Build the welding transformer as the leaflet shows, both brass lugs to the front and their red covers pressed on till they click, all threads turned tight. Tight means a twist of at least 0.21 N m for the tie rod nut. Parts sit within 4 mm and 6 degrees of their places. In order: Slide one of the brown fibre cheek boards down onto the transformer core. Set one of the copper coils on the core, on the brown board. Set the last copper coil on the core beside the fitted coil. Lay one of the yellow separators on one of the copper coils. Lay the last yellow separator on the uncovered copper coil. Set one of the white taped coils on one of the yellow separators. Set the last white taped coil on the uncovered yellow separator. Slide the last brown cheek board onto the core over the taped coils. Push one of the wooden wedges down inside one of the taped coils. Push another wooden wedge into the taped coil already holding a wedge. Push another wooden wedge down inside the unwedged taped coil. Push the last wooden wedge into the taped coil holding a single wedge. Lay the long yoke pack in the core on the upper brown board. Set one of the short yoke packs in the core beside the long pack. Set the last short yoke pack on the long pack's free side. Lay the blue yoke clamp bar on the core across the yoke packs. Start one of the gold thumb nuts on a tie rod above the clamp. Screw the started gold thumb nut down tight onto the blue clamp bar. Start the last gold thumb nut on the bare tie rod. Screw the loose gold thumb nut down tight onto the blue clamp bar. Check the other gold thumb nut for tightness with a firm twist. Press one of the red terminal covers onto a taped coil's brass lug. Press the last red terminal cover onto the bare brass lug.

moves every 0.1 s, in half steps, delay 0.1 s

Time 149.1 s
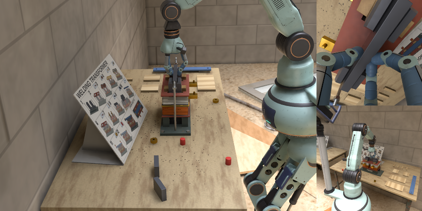C525 R509652643504600499400504504009t500482647i505508642m494508642e583549653

Rm511487490
hold
hold
R502502500t500512495i493492495m506493496
R502500500t500500501i499500500m501500500
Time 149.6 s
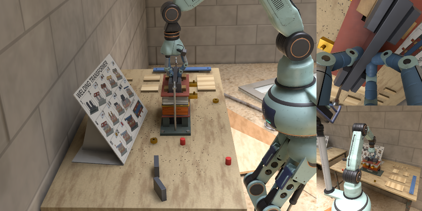C525 R509652644503600499400503504009t500482647i505508642m494508642e583549653

Rt500498500i502501500m498501500
Rt500496499i504502500m497502500
Rt500493499i510504501m492502501
Ri514504503m488503503
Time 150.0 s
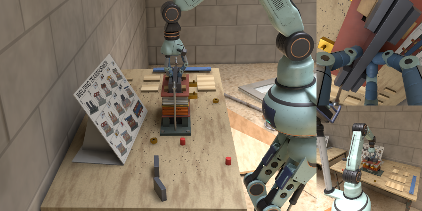C525 R509652644504600499400504504016t500479647i508511643m491510642e583549653

R500498500i516504504m486503504
R500482498t500499500i509501503m486503504
R499462496m494501502
R495442479m499500501
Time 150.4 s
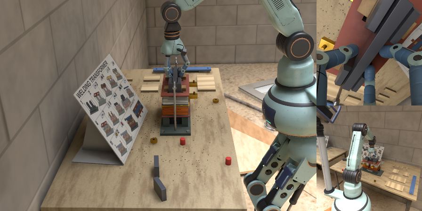C525 R509649643504600499400504504038t500474647i523514646m476514646e585548653

R494432456m502499500
R491434437
R490444427
R492462441
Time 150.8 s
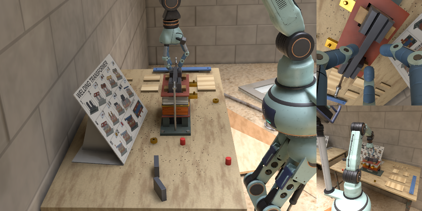C525 R508635633503600500400503504037t500473647i523514647m477513647e586547650

R495474462
R497486482
R499496494
hold
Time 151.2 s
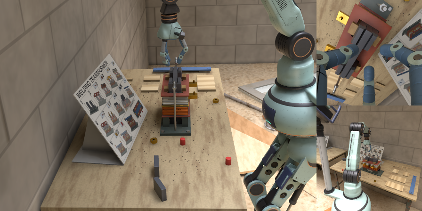C525 R507631626503600500400503504037t500473647i523514647m477513647e586548648

hold
B501501500
B503506500
B507513500
B510521500
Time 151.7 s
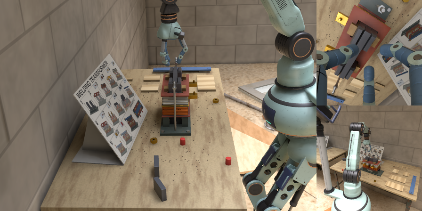C525 R506630624503600499400503504037t500473647i523514647m477513647e585548646

B513527500
B515531500
B517532499
B516531499
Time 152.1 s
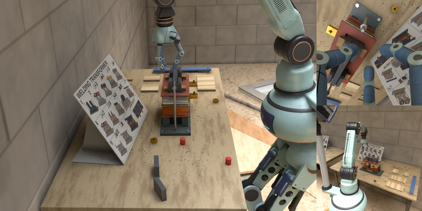C525 R502631611503600499400503504037t500473647i523514647m477513647e581548636

B514528500
B512524500
B509518500
B505510500
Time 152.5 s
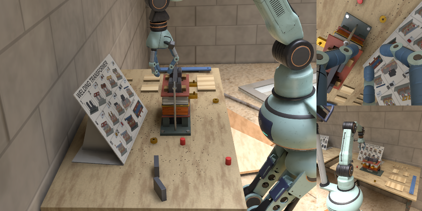C525 R497631599504600500400504505037t500473647i523514647m477513647e576548623

hold
hold
hold
hold
